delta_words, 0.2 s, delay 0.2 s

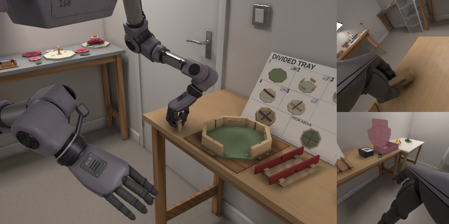R -89 430 534, 28 86 42, 82 0 -57, 96, tips 15 -12 123, 26 105 124, 5 106 125, -16 106 122, -40 102 103. L 30 586 1114, 0 100 0, 98 0 18, 16, tips 15 -29 124, 22 -60 126, 5 -61 126, -11 -40 66, -27 -38 59. Base. Camera 610, -1 43 90, 100 1 0

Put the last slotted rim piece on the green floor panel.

R right 0t500500500i500500500r500500500 L down 5 tipaway 0 close 16t500493499i500506499m500508500r500500500l500500500 B500500500
